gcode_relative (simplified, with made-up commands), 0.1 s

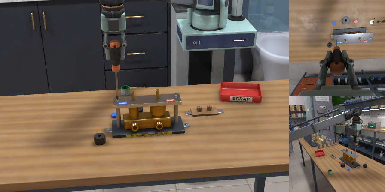R 830 -456 274, 0 0 -100, 2 100 0, 30. Base. Camera 2130 -461 798, -89 6 -46, 8 100 -2

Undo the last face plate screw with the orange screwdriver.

G91 G1 X0.0 Y0.0 Z0.0 A0.0 B0.0 C-12.1 S21.3
